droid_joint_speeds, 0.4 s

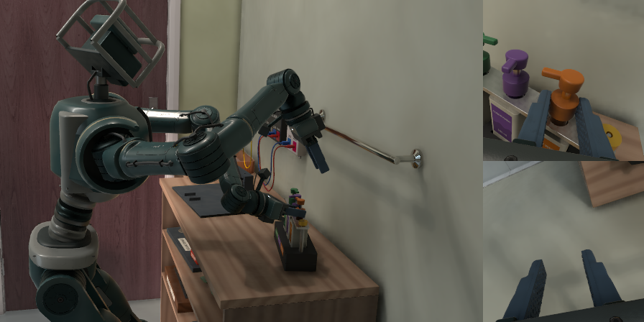R joints 112 63 -84 101 -98 96 -135, 509 -350 356, 46 -12 -88, 16 99 -5, 40. L joints 95 -20 -124 75 -146 89 124, 561 -107 156, 94 18 -27, 19 -98 0, 28. Torso joints 380. Base. Camera -46 -1569 689, 28 93 -24, 96 -27 5

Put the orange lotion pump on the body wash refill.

[0.00, 0.00, 0.00, 0.00, 0.00, 0.00, 0.00, 0.64, 0.00, 0.00, -0.01, 0.00, -0.01, 0.01, 0.02, 0.63, 0.000, 0.000, 0.000, 0.000]
